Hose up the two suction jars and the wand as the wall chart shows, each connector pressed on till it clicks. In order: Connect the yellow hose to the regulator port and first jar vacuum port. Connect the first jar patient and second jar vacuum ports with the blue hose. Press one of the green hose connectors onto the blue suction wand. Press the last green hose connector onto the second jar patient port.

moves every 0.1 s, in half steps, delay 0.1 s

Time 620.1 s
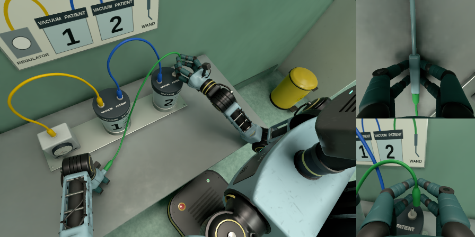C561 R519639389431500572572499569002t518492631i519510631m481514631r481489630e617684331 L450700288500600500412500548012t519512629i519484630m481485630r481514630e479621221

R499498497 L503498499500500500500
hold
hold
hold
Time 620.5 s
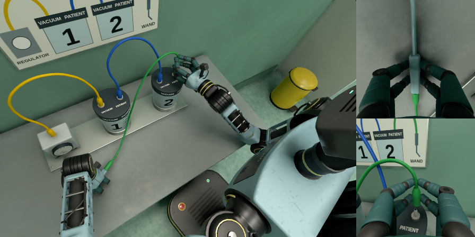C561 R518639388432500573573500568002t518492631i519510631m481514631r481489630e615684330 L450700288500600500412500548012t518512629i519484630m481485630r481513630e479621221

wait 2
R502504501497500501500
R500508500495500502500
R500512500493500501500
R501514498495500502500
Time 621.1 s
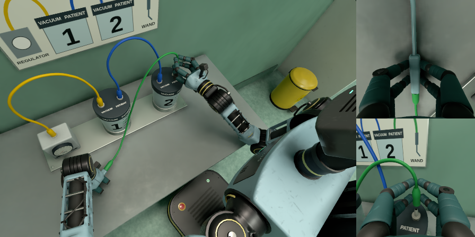C561 R517640388432501573573501568002t518492631i519510631m481514631r481489630e615684330 L450700288500600500412500548012t518512629i519484630m481485630r481513630e479621221

R503514499495500502500
R503514499
R502514501
R502514501
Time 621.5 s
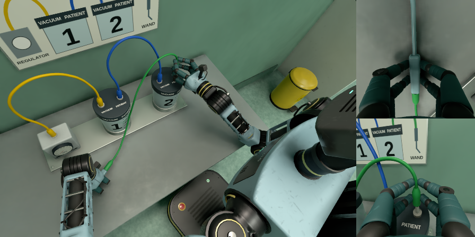C561 R517642388432502573573503568002t518492631i519510631m481514631r481489630e615684329 L450700288500600500412500548012t518512629i519484630m481485630r481513630e479621221

R502514501
R504514500
R504514500
R503514499
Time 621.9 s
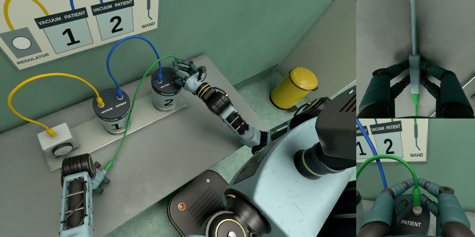C561 R517645388432502573573503568002t518492631i519510631m481514631r481489630e616684328 L450700288500600500412500548012t518512629i519484630m481485630r481513630e479621221

R503514499
R502514501
R502518501e506502501 L502498501
R500520500e506502501
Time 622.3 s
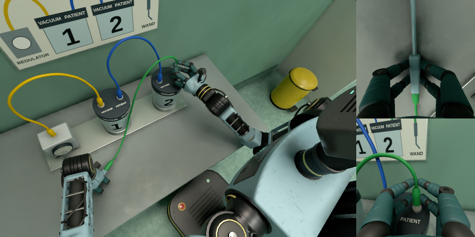C561 R518646388432502573573503568002t518492631i519510631m481514631r481489630e617684327 L450700288500600500412500548012t518512629i519484630m481485630r481513630e478621221

R500518500
R502520501
R502524501
R500528500
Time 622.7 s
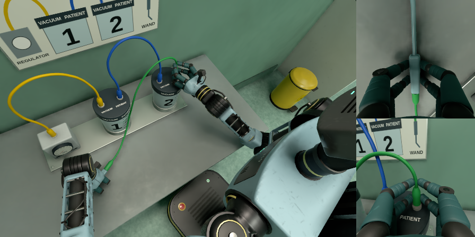C561 R518648388431501573573503568002t518492631i519510631m481514631r481489630e619685327 L450700288500600500412500548012t518512629i519484630m481485630r481513630e478621221

R500530500
R500528500
R500530500
hold
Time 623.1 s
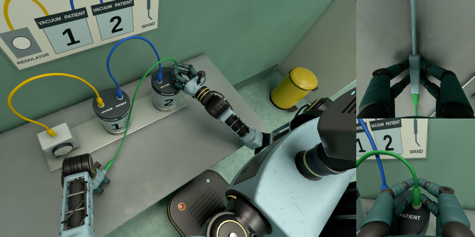C561 R518649388431500573573503568002t518492631i519510631m481514631r481489630e619685327 L450700288500600500412500548012t518512629i519484630m481485630r481513630e478621221

R500528500
R500524500
R500518500
R500514500
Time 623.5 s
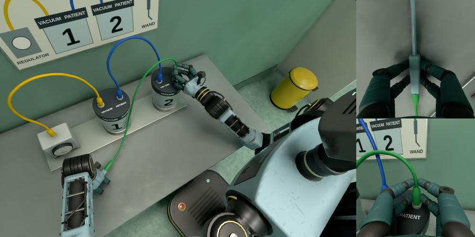C561 R518649388431500573573503568002t518492631i519510631m481514631r481489630e619685326 L450700287500600500412499548012t518512629i519484630m481485630r481513630e478621221

R500508500
R500504500
R500500500
R500496500
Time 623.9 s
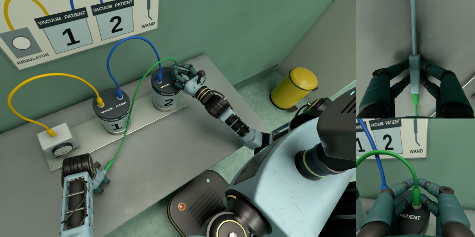C561 R517649388432502573573503568002t518492631i519510631m481514631r481489630e619685327 L450700288500600500412500548012t518512629i519484630m481485630r481513630e478621221

R500494500
hold
R503494499
hold
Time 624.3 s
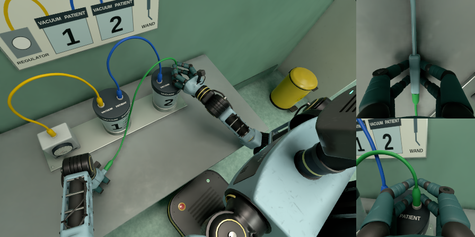C561 R517649388432503573573503568002t518492631i519510631m481514631r481489630e618685327 L450700288500600500412500548012t518512629i519484630m481485630r481513630e479621221

hold
Lt501463473i500550449m500551447r500451448
Rt500537470i500452451m500451453r500547453 Lt500480490i500532482m500532481r500469481
R503496499t500513491i500474483m500474484r500524484 Lt499500500i500499500m500499500r500501500
Rt500479501i500514500m500515501r500484501 Lt499502500i500498500m500498500r500502500
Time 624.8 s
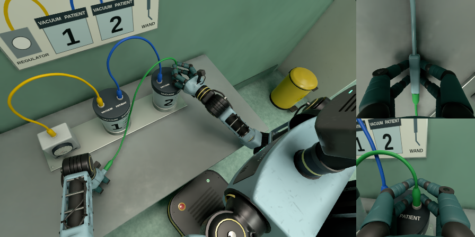C561 R517649388432503573573503568002t518492631i519510631m481514631r481489630e618685327 L450700288500600500412500548013t519513629i519484630m481485631r481514630e479621221

Rt500465501i500533501m500528501r500468501 Lt500504500i500496500m500496500r500504500
R501498498t500461500i500539500m500533500r500463500 Lt500512500i500489500m500489500r500512500
R503502499t500479499i500527500m500522500r500475500 L503496499t501528501i500474500m500475500r500527500
R505502498t500495499i500510499m500509499r500491499 L503478499i500478500
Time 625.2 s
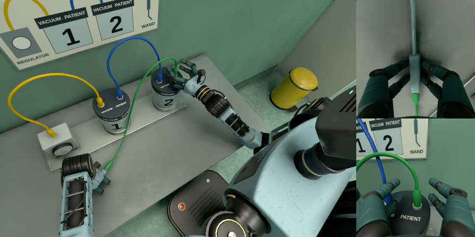C561 R517648388431502573573503568066t518457631i519539632m481540632r481460632e618685327 L450700288500600500412500548030t518522630i519476631m481477631r481522631e479621221

R510498494i500501500m500501500 L503454495t500516500i500486500r500517500
R514496489m500499500r500502500e510502498 L502428487t500505500r500507500
R517496484e511502497 L500412478
R518494482i500499500r500501500e512502495 L501406467i500499500m500499500
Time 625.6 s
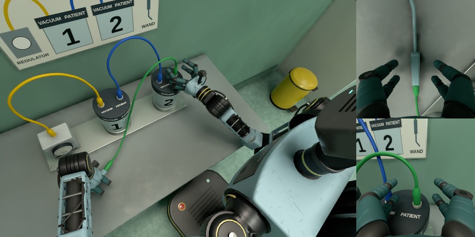C561 R518648387432503573573503568071t518456631i519544631m481544631r481456631e619685326 L450693286500600500412499548069t519543631i519458631m481457631r481542631e479620219

R518494482 L499406462
R517494484 L500414457
R516494486 L500422457
R514494489 L499436462
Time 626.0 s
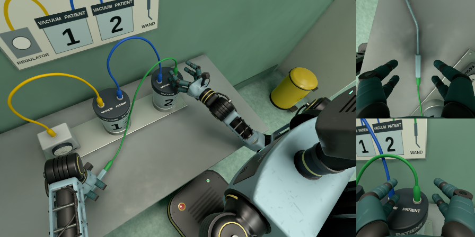C561 R521647384431503573573504568071t518457631i519543631m481544631r481457631e621685325 L449678280499600501412499548069t519543631i519457631m481457631r481543631e483617212

R512496490 L500452469
L501470480
hold
hold
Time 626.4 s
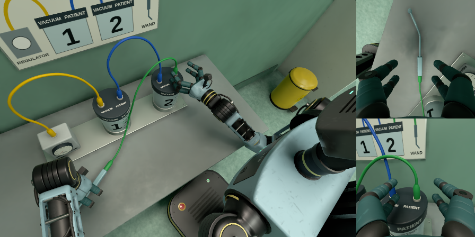C561 R522647383432503573573503568071t518457631i519543631m481544631r481457631e622685324 L449670276500600500412499548069t519543631i519457631m481457631r481543631e485616208

hold
hold
B496501500
B484503500
L505498496 B468505500
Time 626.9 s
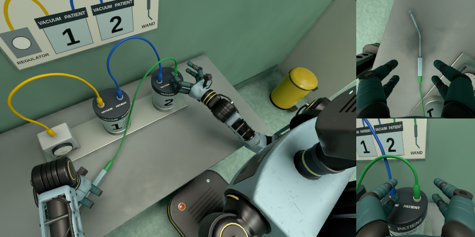C561 R523647382432503573573504568071t518457631i519543631m481544631r481457631e624685321 L449670275500600500412500548069t519543631i519457631m481457631r481543631e487616205

R509492491 B457507500
B453508500
B459508500
B472505500
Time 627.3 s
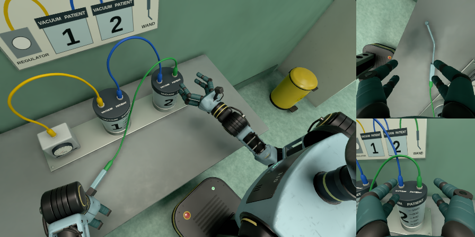C561 R533646367431502573573503568071t518457631i519543631m481544631r481457631e632685309 L459670260499600501412499548069t519543631i519457631m481457631r481543631e496616192

B488502500
hold
hold
hold
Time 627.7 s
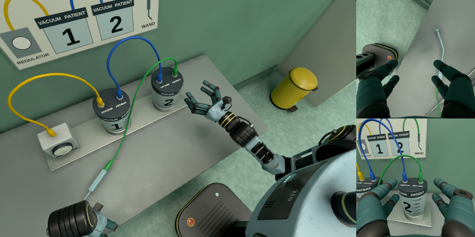C561 R536646362432502573573504568071t518457631i519543631m481544631r481457631e636685302 L463670254500600500412500548069t519543631i519457631m481457631r481543631e499616187

hold
hold
hold
hold
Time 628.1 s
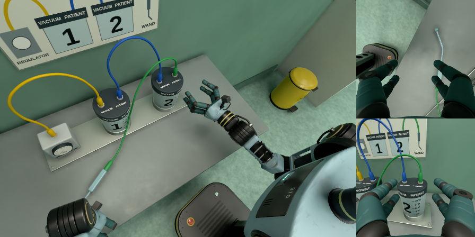C561 R536646362432502573573503568071t518457631i519543631m481544631r481457631e636685303 L463670254500600500412500548069t519543631i519457631m481457631r481543631e499616187

hold
L503498499
hold
hold
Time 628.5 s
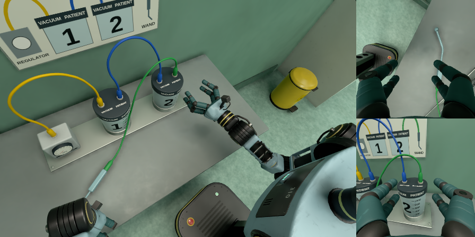C561 R536647362432503573573503568071t518457631i519543631m481544631r481457631e636685303 L463670254500600500412500548069t519543631i519457631m481457631r481543631e499616187

hold
hold
hold
hold
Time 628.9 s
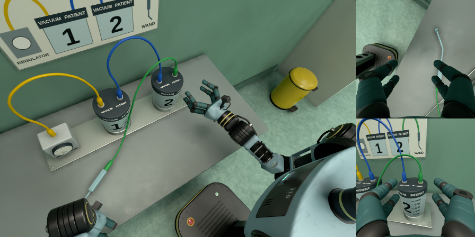C561 R536647362432503573573503568071t518457631i519543631m481544631r481457631e636685303 L463670254500600500412500548069t519543631i519457631m481457631r481543631e499616187

hold
hold
hold
hold
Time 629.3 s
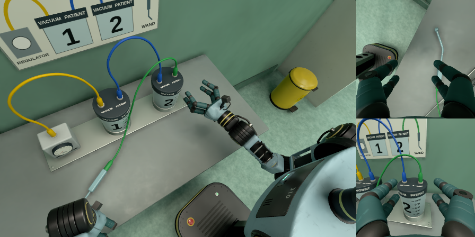C561 R536646362432503573573503568071t518457631i519543631m481544631r481457631e636685303 L463670254500600500412500548069t519543631i519457631m481457631r481543631e499616187

done
